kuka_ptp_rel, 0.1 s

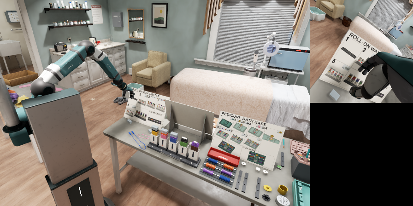R joints 79 55 92 -4 9, 208 -627 253, 9 1 -100, 7 -100 0, 47, tips 15 16 124, 21 77 125, 4 78 125. Torso joints 904. Base. Camera -1002 165 958, 65 -60 -46, -67 -74 1

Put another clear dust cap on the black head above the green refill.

PTP_REL {A1 0.05, A2 -0.02, A3 0.03, A4 -0.01, A5 -0.02}
GRIP(47.4)
SET_base({forward 14.6, left 0.0, turn_left -0.01})
